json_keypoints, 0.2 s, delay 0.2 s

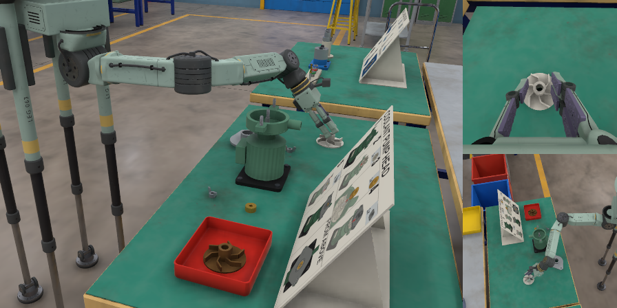R 781 481 53, 61 24 -75, 36 -93 0, 42. Base. Camera 1318 -735 585, -54 71 -44, 79 62 3
{"arm": {"points": [707.5, 452.5, 143.2, 769.8, 510.2, 53.1, 792.2, 452.6, 52.8]}, "base": [0.0, 0.0, 0.000]}

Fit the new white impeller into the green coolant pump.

{"arm": {"points": [706.0, 452.6, 134.8, 773.9, 497.4, 44.9, 786.3, 464.8, 44.8]}, "base": [0.1, -0.1, 0.000]}
